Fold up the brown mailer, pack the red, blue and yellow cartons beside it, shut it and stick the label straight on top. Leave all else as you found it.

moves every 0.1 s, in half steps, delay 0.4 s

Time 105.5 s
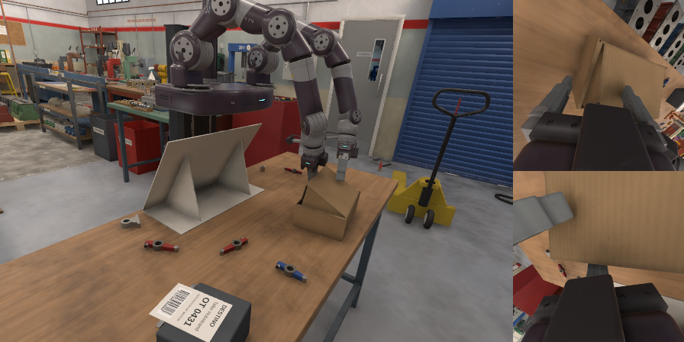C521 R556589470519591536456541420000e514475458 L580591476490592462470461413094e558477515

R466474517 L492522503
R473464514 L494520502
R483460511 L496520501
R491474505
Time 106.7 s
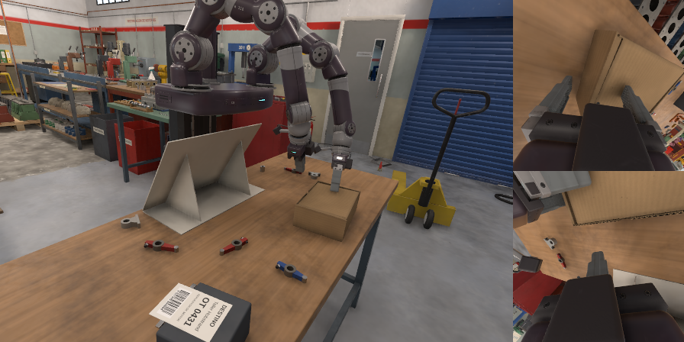C521 R546582476520591535456541420000e507466461 L578601477490592462470461413094e559485515

R502502382509540497500 L568482601508534487500
R503500384510540498508 L572484606510534486487
R502500382512542498500 L570486606510534486500
R502502380512540498507 L570484605510534486486
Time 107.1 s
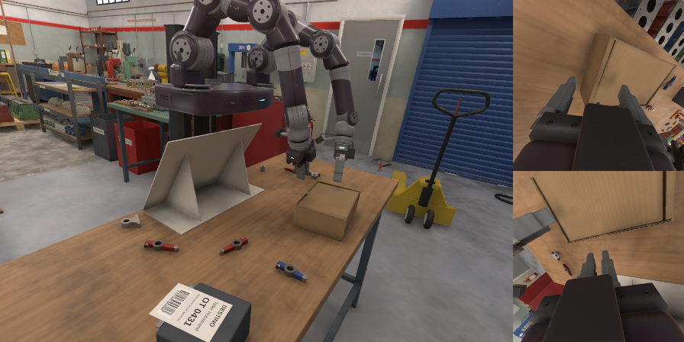C521 R546582459527590535441544432015e504467450 L581591483491593464465463414081e559476519

R500502383512538498500 L568484601510534486500
R500500383514540497508 L569484603512536487487
R500500383516540496500 L570484605512536487500
R500500383518538496507 L570484605511536490486
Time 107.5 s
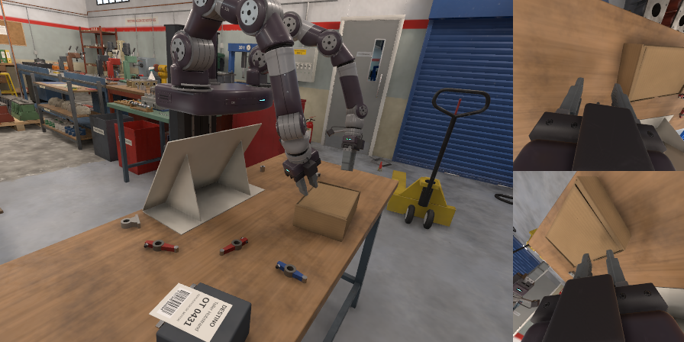C521 R547583430540586532423551461037e498472431 L598588507492595471438472426041e568474535

R502500380518538496500 L570484605511536490500
R501500389515534495500 L567484603511534490487
R498500430509522497500 L564484596511532490500
R499498479 L555486582510528492500
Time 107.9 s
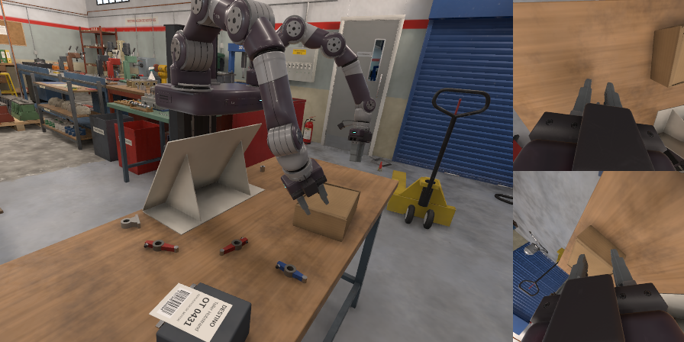C521 R547583404551581529417555491052e492480417 L614585529494598479419483444014e573476546

L537490561507520495500
L520494537505510496500
L507496514503504497500
R497500499
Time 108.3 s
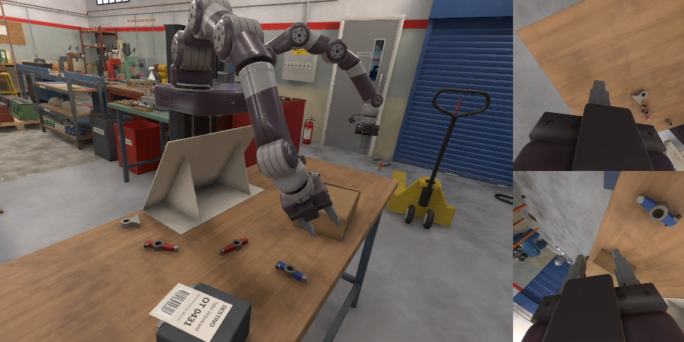C521 R547583386558577526419557512052e489487410 L628582549496599487406492466000e577481555

hold
hold
hold
B500499499
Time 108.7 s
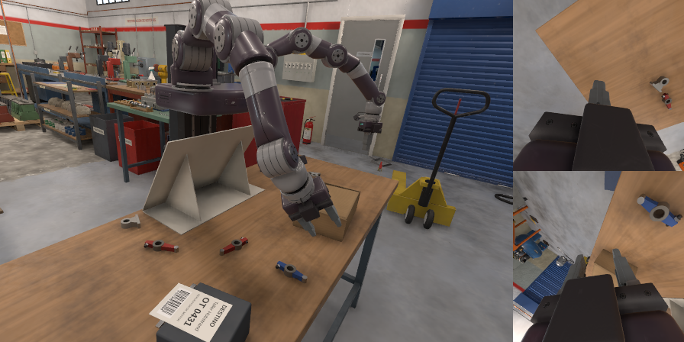C521 R547583386558577526419557512052e489487410 L632581556497599489404494472000e578483557

B498493495
B495481487
B493468478
B490456470
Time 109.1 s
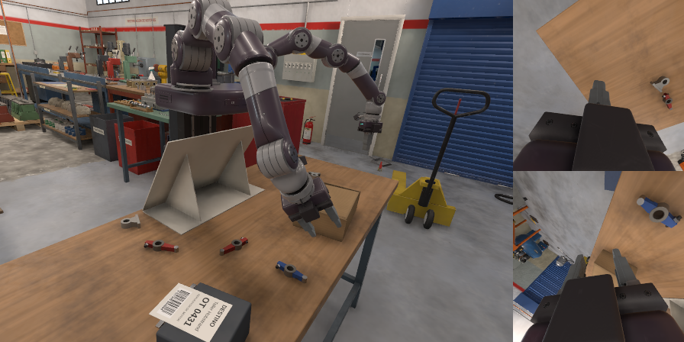C521 R547583386558577526419557512052e489487410 L632581556498599490404495472000e578483557

B487447463
B485442459
B485442458
L500500506 B486443459
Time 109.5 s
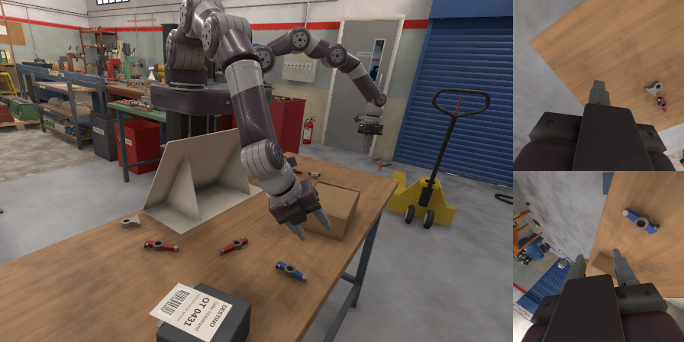C521 R537583379559578523419557515052e478487404 L629581546497599489403494476000e573482547

B487448463
B489456469
B492467476
B496479485
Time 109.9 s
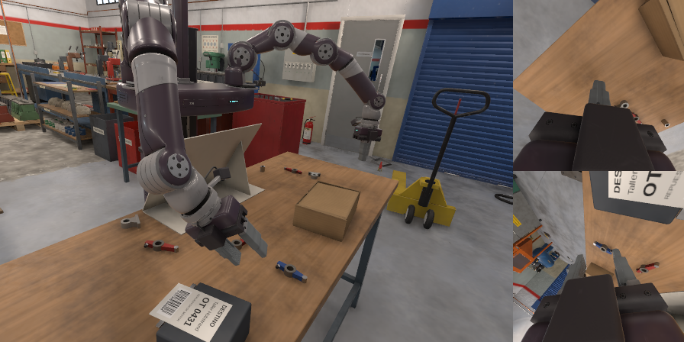C521 R494583352562577515422557526052e437487384 L607581505496599490401495489000e552482512

hold
hold
hold
hold
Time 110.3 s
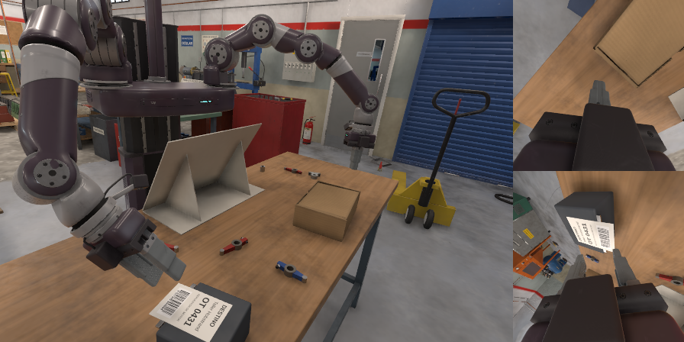C521 R465583338563577510425557533052e415487377 L591580481496600491400495498000e539483495

hold
hold
hold
hold
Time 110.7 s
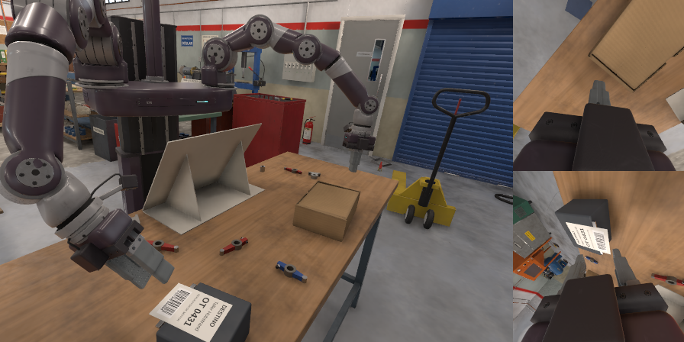C521 R465583338563577510425557533052e415487377 L592581481495599491400495498000e539482495

R518528498500498500500
R532556495500494500500
R535556496
R530540502497500499484
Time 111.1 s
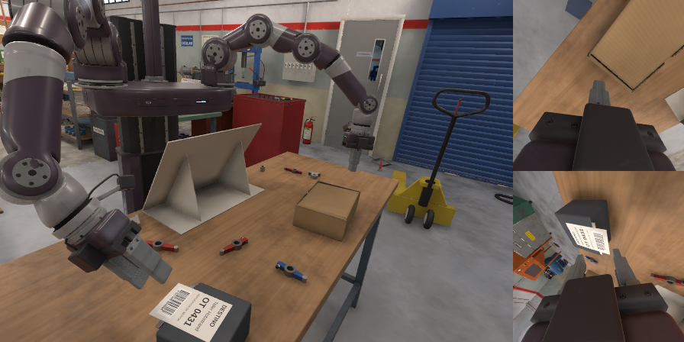C521 R464583338563577510425557533052e415487377 L591581480495599491400495498000e539482495

R514512503
R501490504499500498478
R495484504
R501486502500500500484
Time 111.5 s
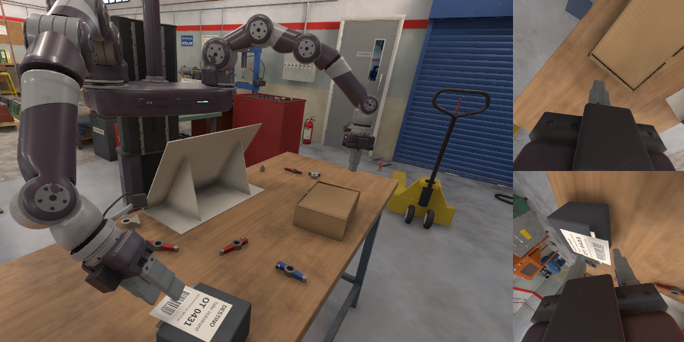C521 R471594337562577512424557531051e419500376 L592581480495599491400495498000e539482495

R501488502
R497494503
R499492503500500500500
hold
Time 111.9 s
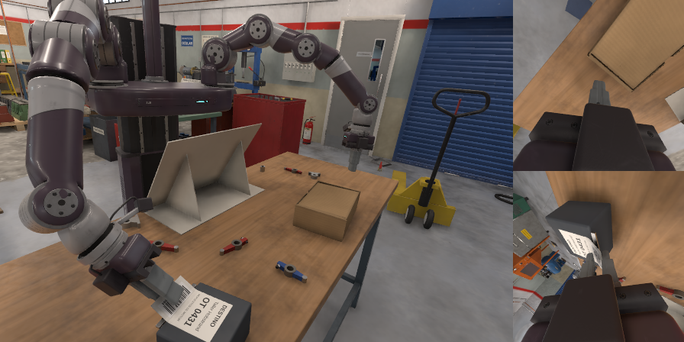C521 R472593338563577511424557531016e419498376 L591581480495599491400495498000e539482495

hold
R500494500
R506482498
R512470493
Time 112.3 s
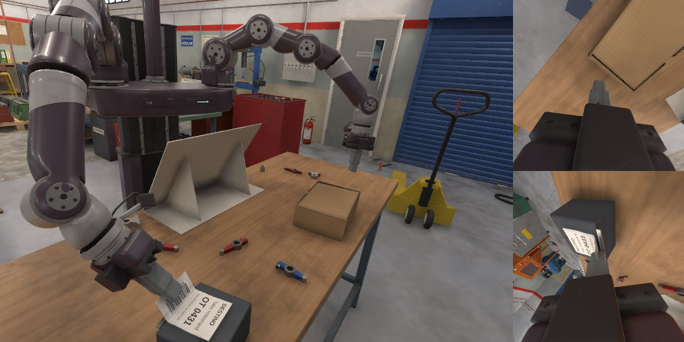C521 R473590338563577511424557531000e419496377 L592581480495599491400495498000e539482495

R517464494
R517462494
R523448492
R526436491
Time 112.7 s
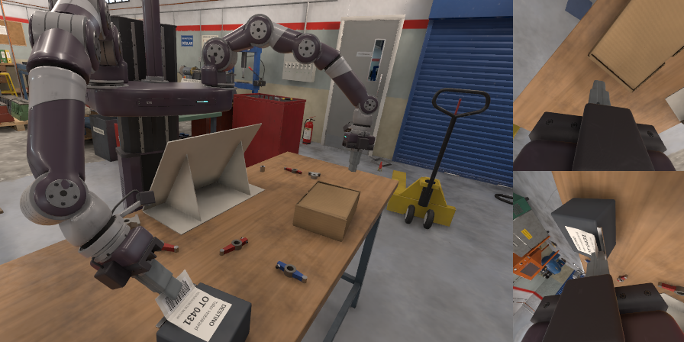C521 R473589337563577511424557531000e420495377 L592581480495599491400495498000e539482495

R516430492
R504436499
R498456501
R498474501
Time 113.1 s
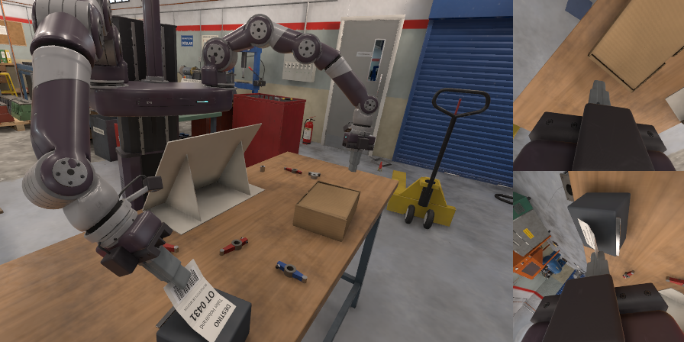C521 R478578335563577511424557531000e423487377 L592581480495599491400495498000e539482495

R498488501
hold
hold
hold
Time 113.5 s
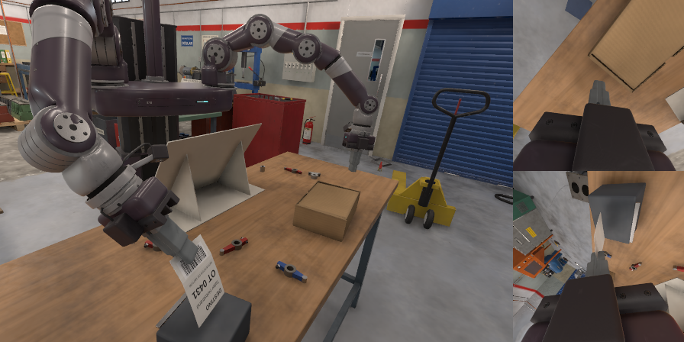C521 R480567335563577511424557531000e423479378 L592581480495599491400495498000e539482495

hold
R530498542 L495498498
R564498583500502500500 L492498496
R576498598500504500500
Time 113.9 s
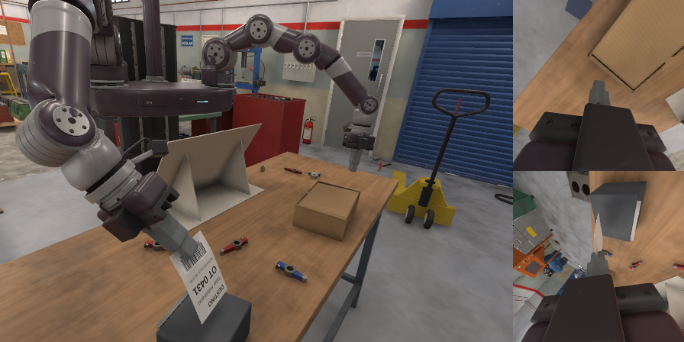C521 R480566335563577511424557531000e423478378 L592581480495599491400495498000e539482495

R574498599
R574498599500502500500
R573498597
R573498597500502500500
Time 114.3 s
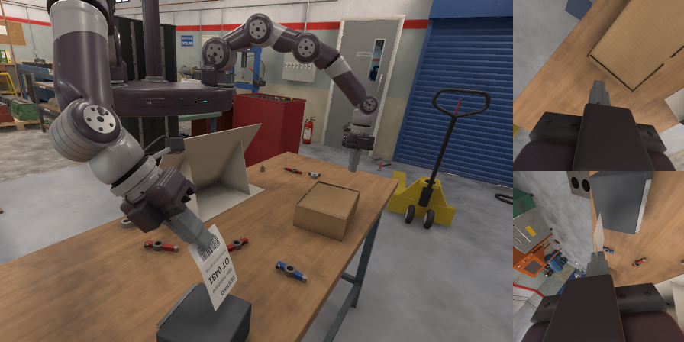C521 R489566346563577510424557532000e430473385 L591581480495599491400495498000e539482495

R573498595
R573498597502502499500
R575498596
R573498595499502498500
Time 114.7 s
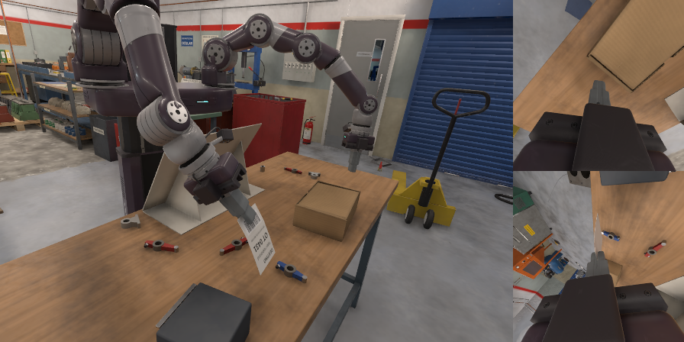C521 R507566367563577509425557533000e441469398 L591581480495599491400495498000e539482495

R573498595499502498500
R575496596501504497500
R574498594
R574498594500502500500
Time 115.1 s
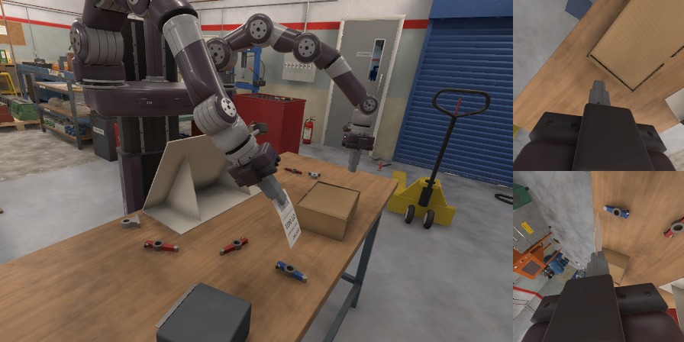C521 R524567388563577508425557534000e450470411 L591581480495599491400495498000e539482495

R577496596
R576496594499502498500
R574496594
R564498583501502497500
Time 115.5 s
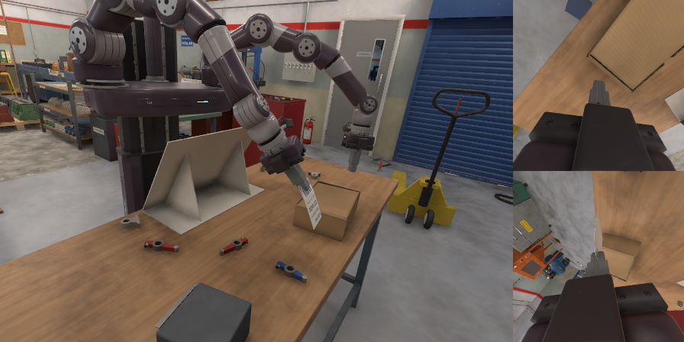C521 R541567409563577507426557536000e460472424 L591581480495599491400495498000e539482495

R559498575
R552500568499502498500
R550504573499502498500
R547504570
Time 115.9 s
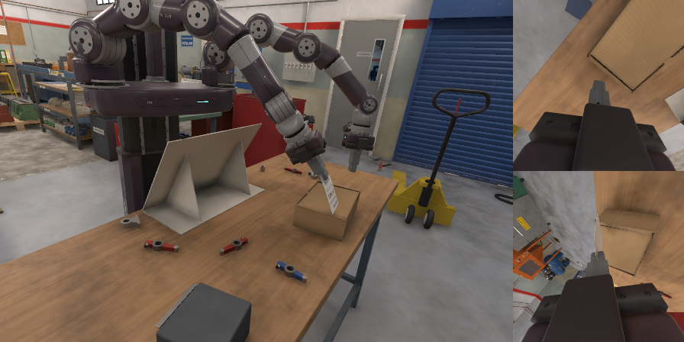C521 R556567427563578506426557537000e468475434 L591581480495599491400495498000e539482495

R533504550499502498500
R518502526
R505498509
hold
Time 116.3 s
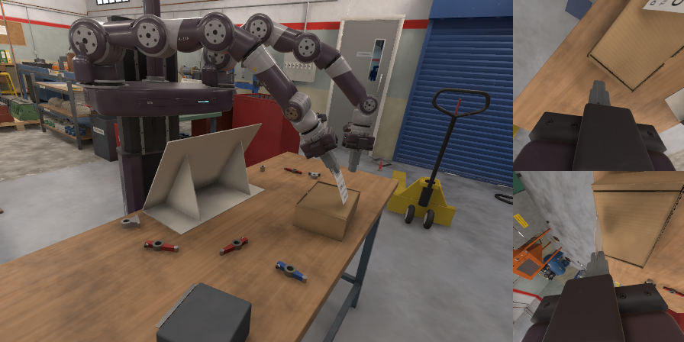C521 R569568446563577506427557538000e474487446 L591581480495599491400495498000e539482494

R497498499
hold
hold
hold
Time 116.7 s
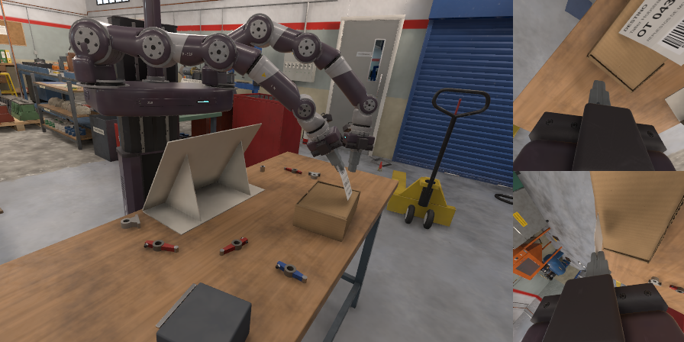C521 R573569452563577505427557538000e474492448 L591581480495599491400495498000e539482494

hold
hold
R493496498 L496496499
hold
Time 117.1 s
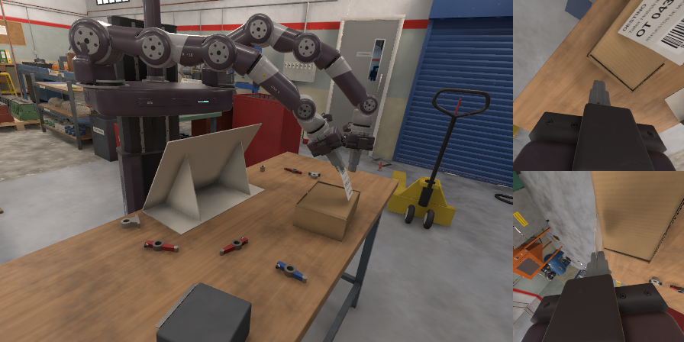C521 R573569451564577505428557538000e474492448 L591581480495599491400495498000e539482494

hold
R495500498
R492516496
R488534496
R475538502
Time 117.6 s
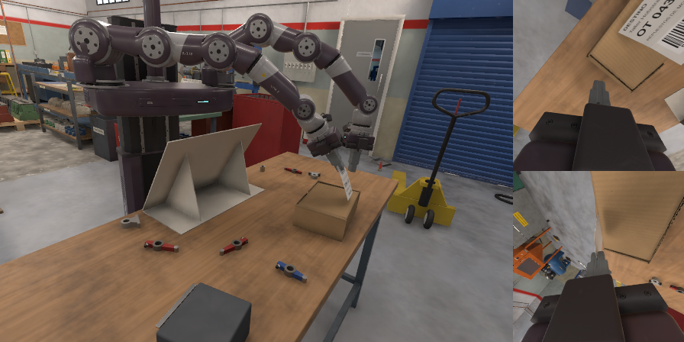C521 R573568451564577505428557538000e474491448 L591581480495599491400495498000e539482494

R464534513 L494498494
R462538518 L482506468
R464542517 L468514439
R470546511 L463516426
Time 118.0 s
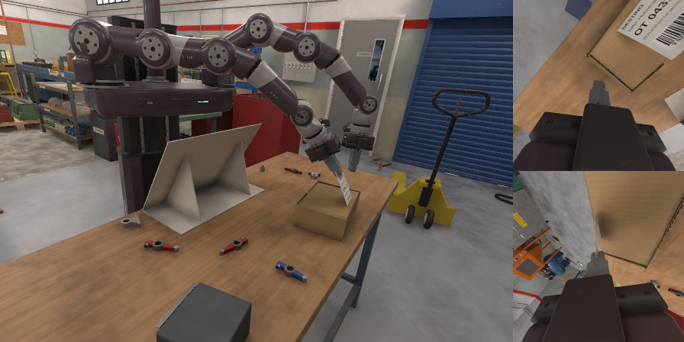C521 R572574451563577505428557538000e474494448 L591581480495599491400495498000e539482494

R477544506 L462516424
R482536504 L461518427
R486524503 L462524429
R490512502 L462532435
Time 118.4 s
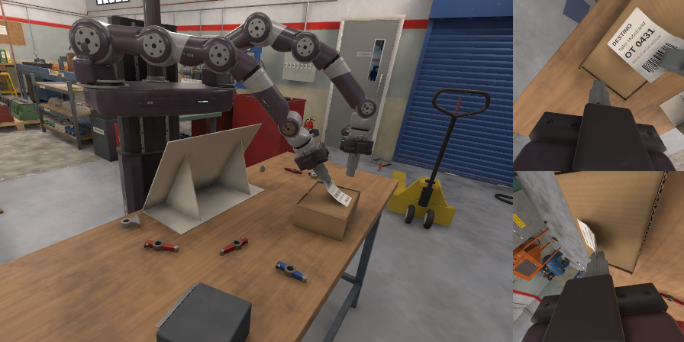C521 R564584455564577505428557538000e474495450 L586584469495599491400495498000e537482488

L463538445
L475530466
L490518491
L498512501
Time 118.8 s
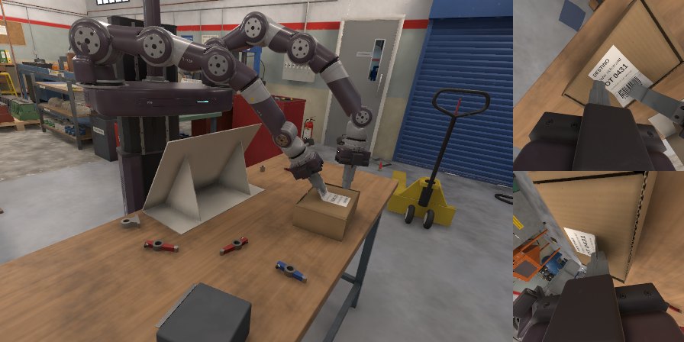C521 R563591455564577505428557538000e473500451 L578590453495600491400495498000e533485478

R496496499500500500514 L498510501
R496494499 L498506501
R494490500
R487478498
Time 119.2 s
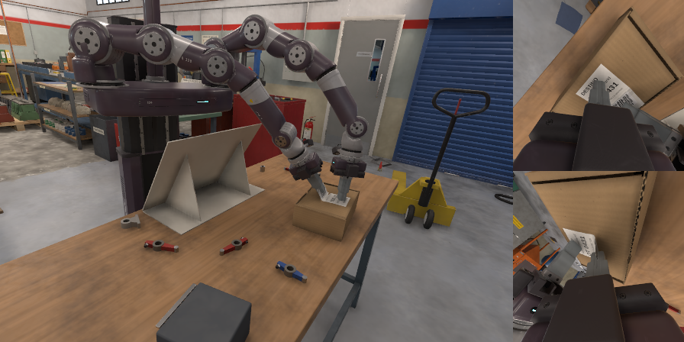C521 R562591455564577505428557538000e473500451 L575595449495599491400495498000e533490475

R473466497
R466456495500500500506
R466454495
R473462497
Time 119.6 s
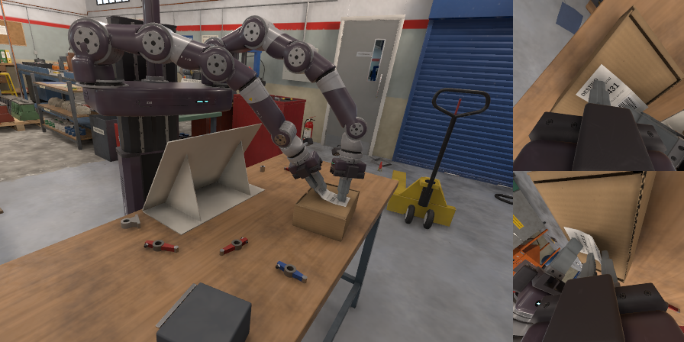C521 R561589456564577505428557538014e472498451 L575595449495599491400495498000e533490475

R480476499
R489488498
hold
R497498499
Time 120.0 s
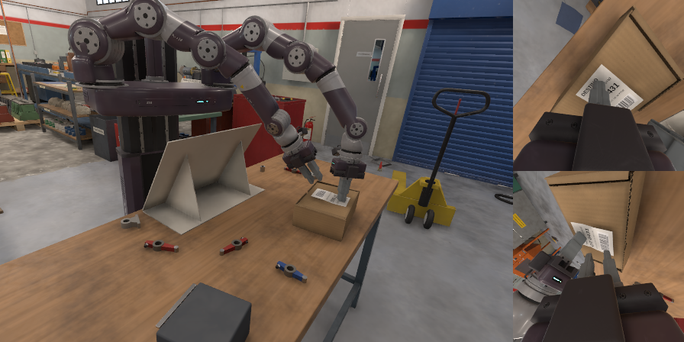C521 R555580455564577505428558538020e466489450 L575595449495599491400495498000e533490475

hold
hold
hold
hold
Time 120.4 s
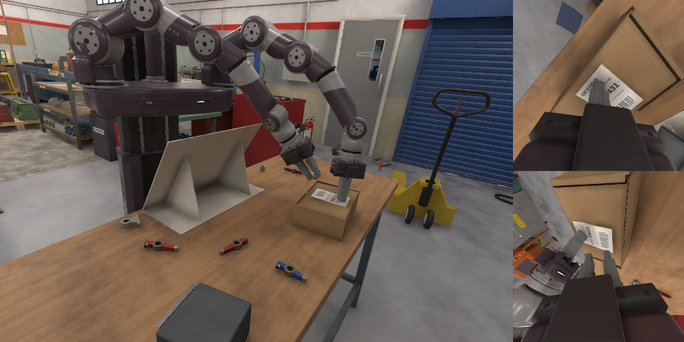C521 R554578455564577505428557538020e465488450 L575595449495599491400495498000e533490475

hold
R500498500
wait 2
R498498501
hold
R494496494501500502513 L496502501
R474488465500500513500 L492492503
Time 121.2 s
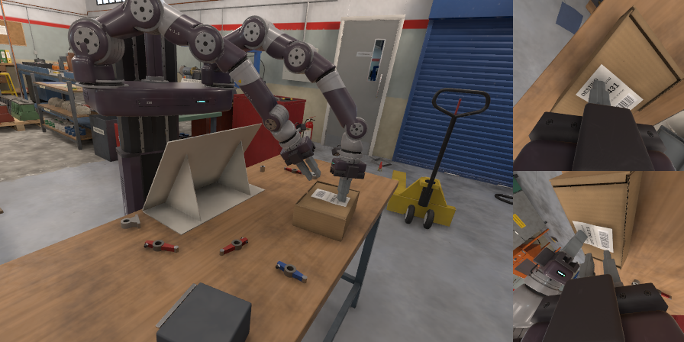C521 R554578455564577505428557538020e466487450 L575595449495599491400495498000e533490475

R454476432498500524518 L486482507
R440470417498500529500 L464484519
R437470414498500530513 L446496528
R438472416499500532500 L461506521
R442474421498500530500 L486510507
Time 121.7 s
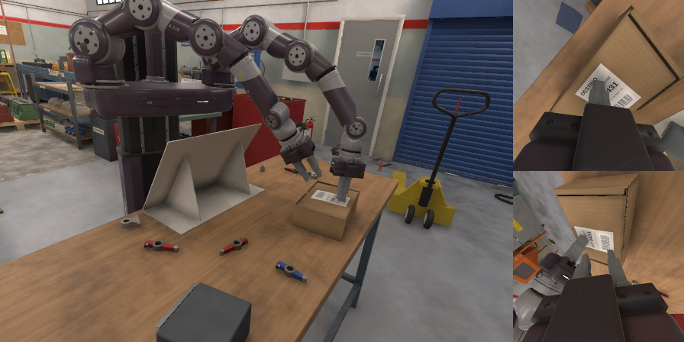C521 R552577450559581505424553538046e466484448 L575595449495599491400495498000e532489475

R464484447499502520500 L496512501
R487496481498502507500 L498510501
hold
R496498501 L496504501
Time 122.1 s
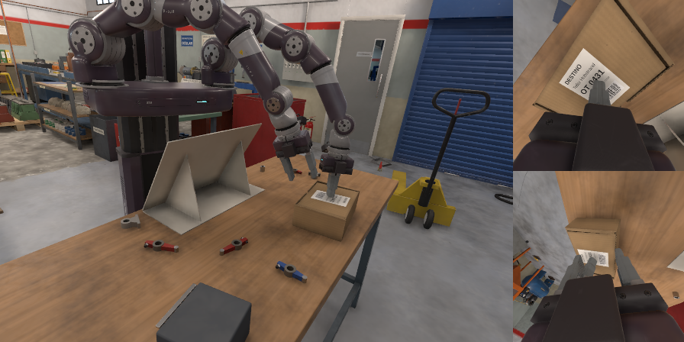C521 R538570429537593504413533537060e467468436 L567595453495599491400495498000e530484477

L493492505
L486480507
L466482517
L446496528
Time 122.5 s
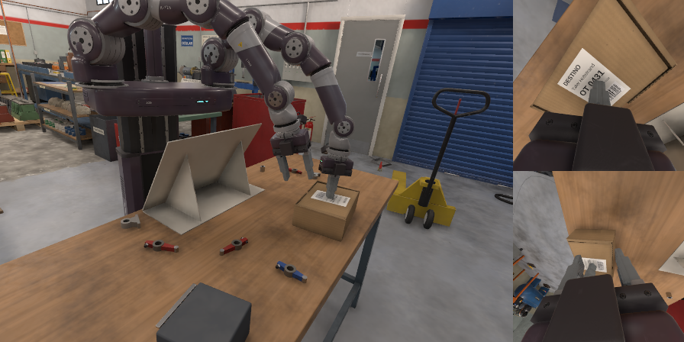C521 R536569427534594503413531538060e466467435 L567596453495599491400495498000e530484477

L461506521
L484512508
L496516501
L500512500
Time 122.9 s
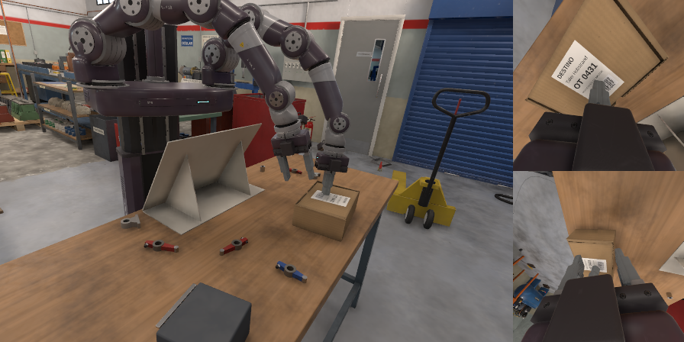C521 R536570427534594503413531538060e466467435 L562594456495599491400495498000e529480478

L498506501
hold
hold
hold
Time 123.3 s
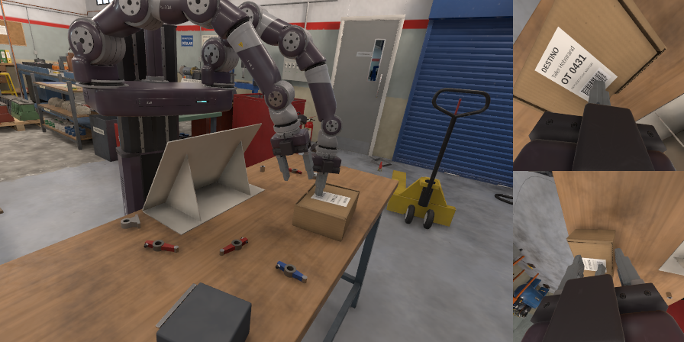C521 R536569427534594503413531538060e466467435 L559596458495599491400495498000e528480479

hold
L503470509500500500510
L512434521500500500524
L526420542
L535428562500500500518
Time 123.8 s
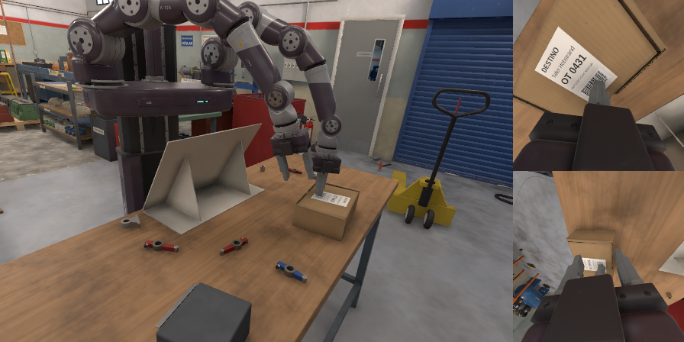C521 R536569427534594503413531538060e467467435 L559596458495599491400495498000e528480479

L540436571
L543440572501500502518
L540444564
L535450555
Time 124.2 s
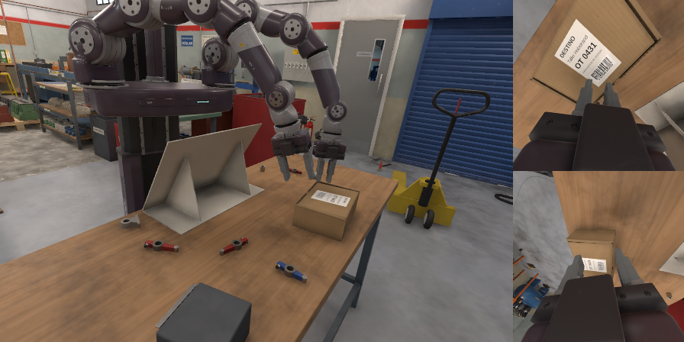C521 R536569427534594503413531538060e466467435 L564582466496599491400495498042e527469486

L523464541
L511480524
L503490509
hold
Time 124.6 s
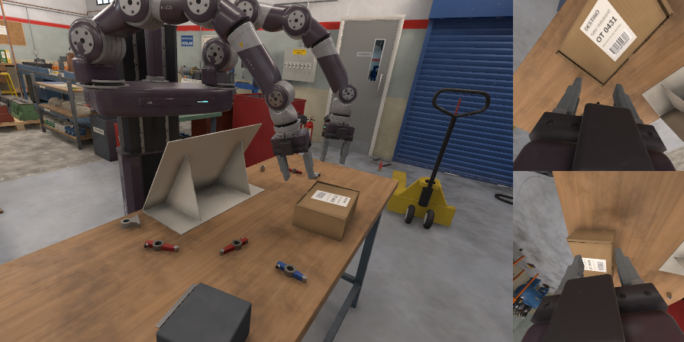C521 R536570427534594503413531538060e466467435 L573570480495599490400494498060e529463495

hold
L496496501
hold
hold
